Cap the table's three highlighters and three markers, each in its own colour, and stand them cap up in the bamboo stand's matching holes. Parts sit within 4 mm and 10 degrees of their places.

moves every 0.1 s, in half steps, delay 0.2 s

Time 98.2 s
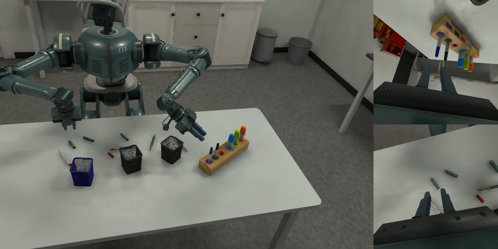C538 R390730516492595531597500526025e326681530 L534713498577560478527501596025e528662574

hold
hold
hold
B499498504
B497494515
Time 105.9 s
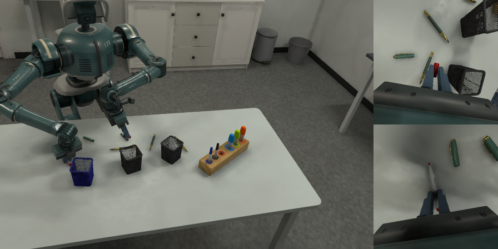C538 R388759496479595524576500566012e330691504 L452739521532595494550478416011e480684584

R575436544482552498500 L544484533497408524500
R596446554478566496500 L544486533499408524500
R601456558481572493500 L546484532502406525500
R601464558484574491500 L546486532504408524500e544512548
R602468559488574489500 L546486532506408523500e543510550
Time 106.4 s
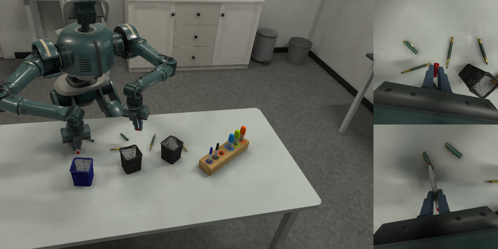C538 R404743505490598517595505531012e336686502 L465734530505600507600496493011e494688596

R605468560491576487500 L544486533508408523500e541514554
R605470560496578486500 L544486533511408527500e539516555
R609472562500578486500 L546486532514410529500e537514559
R610474564503578486500 L546488532516412531500e535514563
R613474564509580484500 L546486532518412531500
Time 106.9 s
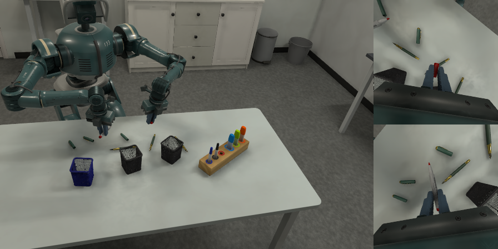C538 R432735522509599510593495464012e355682502 L477730539474597505570515570011e505691611

R613474564513582484500 L547486531519414533500
R609476562517576486500 L544488530522420533500
R598480557518568488500 L541490528521430532500
R574484542515552490500 L531492521517448525500
R549490527510536493500 L521494513511464519500
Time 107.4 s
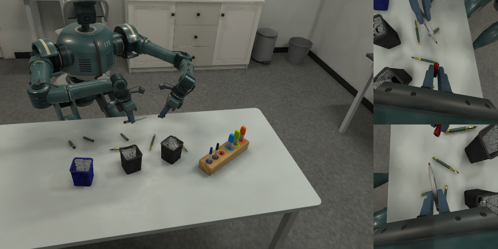C538 R458729538525597508552494415012e374681506 L488726547449586492503511599011e511694625

R525494512505518497500 L509498506507482510500
hold
R500500500
L500498500
R500502500500500500490 L500498500500500500490
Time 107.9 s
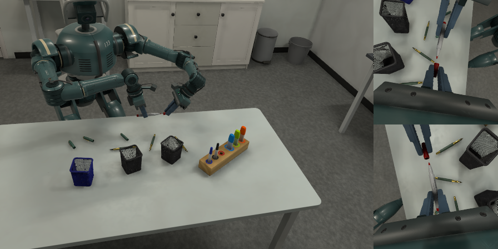C538 R470726545531595508526500403012e384680510 L493725550440579484474500596011e512696632

R500502500 L499498498
R502504503 L496498498
R508504504502498499500 L489498495
R515502504 L484498494498502501500
R519500504500500500500 L482500495
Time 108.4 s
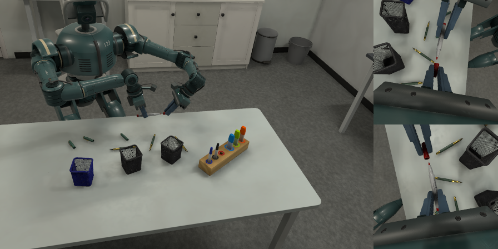C538 R470727545531595508526500403012e384681510 L493725550441579484474500596011e512696632

R518500505 L483500497
R518500505 L482500495
R517500503 L482498495
R515502504 L485498496
R518500505 L479496494
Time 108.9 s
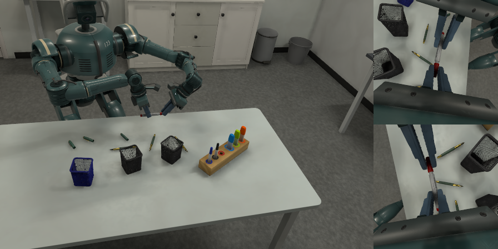C538 R474727546531595508526500404012e388681513 L488725549441579484474500597011e512697631

hold
hold
R509500503 L481498496
R504500502 L486498497
R498502501 L493498500
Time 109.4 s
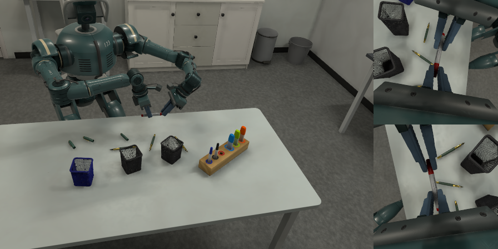C538 R475727546530595508527500404012e388681513 L489725549442580484473500596011e512697631

R496502501 L498498501
R496502501 L503500501
R497502499
hold
hold
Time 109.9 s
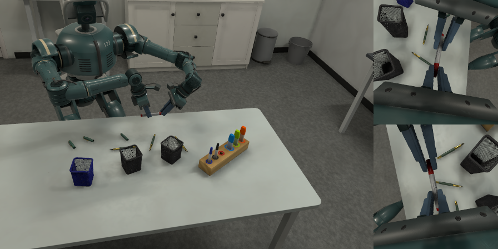C538 R474727546532594508526500404012e387681512 L488725549440578484475500597011e512697631

R497502499501500502513 L504498502500498500504
hold
L503500501
hold
R496486498
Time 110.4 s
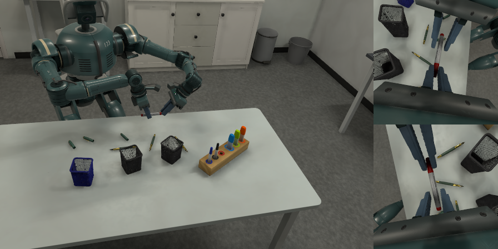C538 R474727546531595509526500404025e387681512 L488724549440578483474501597011e512697631

R489464498
R467452483497498499500e468470485 L513496494496502493500
R440456461496498501500e442468474 L534490482489502483500
R420474441494498502500e420484467 L559482466482504469500e501470487
R413502431495498503500 L582478453473506456500e502460482
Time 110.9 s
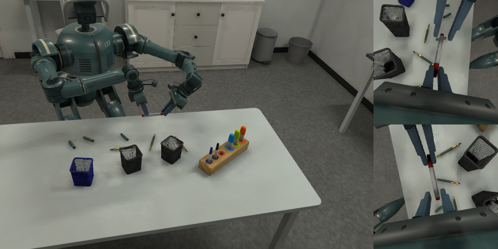C538 R467719542531595507527498404025e381676509 L492724547444581481475505597011e512696631

R412524426 L596474443469512446500
R413536423 L599474443470516441500
R418538427503500501500 L598474444475520437500
R424540433504502499500 L596476446478522435500
R437534446504502499500 L595478444481526431500
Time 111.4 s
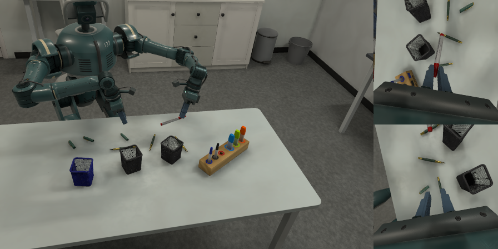C538 R446723524531595506528497404025e360679502 L513718535478591465493534594011e512688626

R454526461504502499500 L595480444484528429500e493480478
R476514478 L598484444487530427500e492482477
R489508491 L598484444492534423500e490488478
L596490446497536423500e489498476
R500500500 L591498446501536422500e488508474
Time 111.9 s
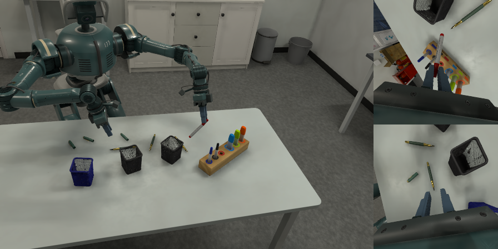C538 R434730513532595508527500404025e342685501 L541712519530582451546533583011e509682618

L577512456503530433500e488514479
L550528471503520455500
L526530485501512476500
L508526494
L502514499
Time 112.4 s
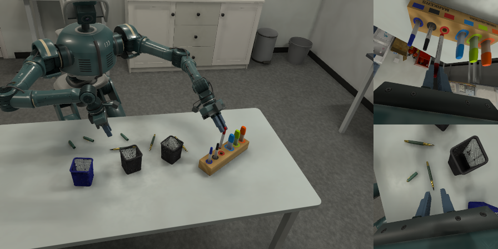C538 R434730513531595508527500404025e342684501 L558715510553563444571502570011e507684613

L500506500
hold
hold
hold
L500508500501500497500
L500514500
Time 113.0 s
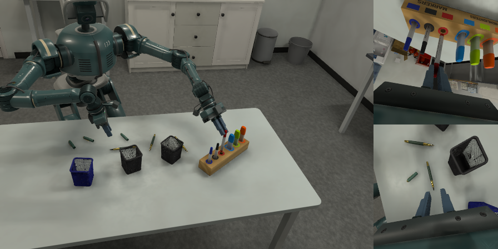C538 R434730513531595508526500404025e342684501 L558717510554562443572501569011e507686613

L500516500499500498500
L500514500
L500516500
L500516500
L500516500
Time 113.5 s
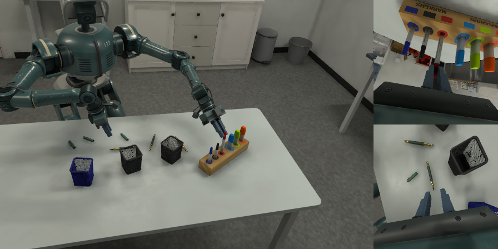C538 R434730513531595508526500404025e342684501 L558721510555561443572500569011e507688614

L500516500
L500510500
hold
hold
L500514500500500500490
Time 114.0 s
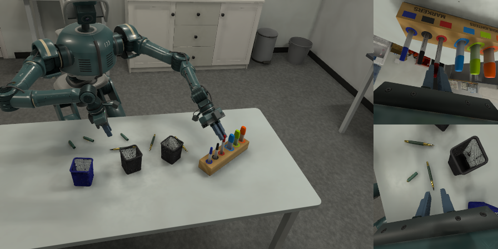C538 R434730513531595508526500404025e342684501 L558724510555561443572500569011e506690613

L500528500
L500534500
L500526500500500500514
L500514500
hold
hold
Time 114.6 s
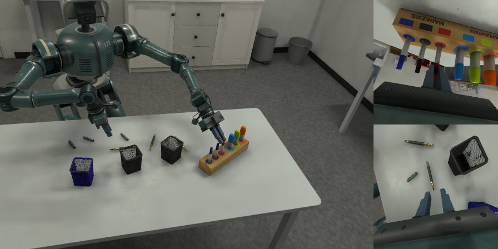C538 R434730513531595508526500404025e342684501 L558730510555561443572500569017e506693613

L498498501
L491486511
L483468521
L474438529e523468542
L469416533e523456545
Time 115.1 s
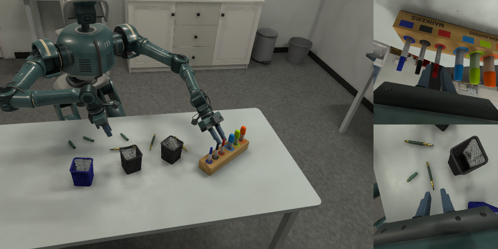C538 R434730513531595508526500404025e342684501 L557729511555561443572500569025e508691617

L467398534e519450540
L469394533
L477412523500500500500
L486444514
L493474504
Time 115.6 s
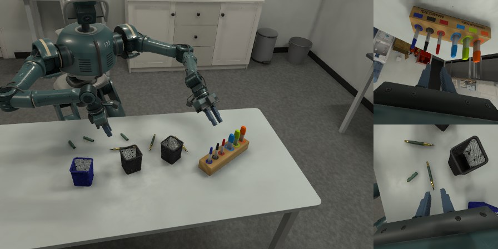C538 R434730513531595508526500404025e342684501 L550707519555561442572500569025e512682625

hold
L500500500
hold
hold
hold
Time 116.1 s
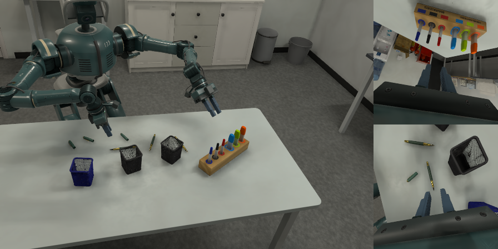C538 R434730513531595508526500404025e342684501 L548700521555561443572500569025e512679627

hold
hold
hold
hold
hold
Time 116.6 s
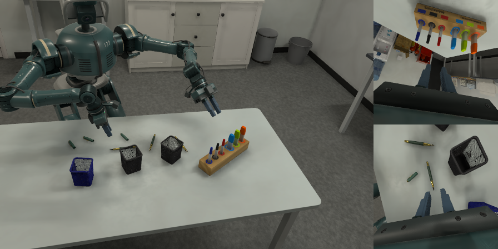C538 R434730513531595508526500404025e342684501 L548700521555561443572500569025e512679627

done
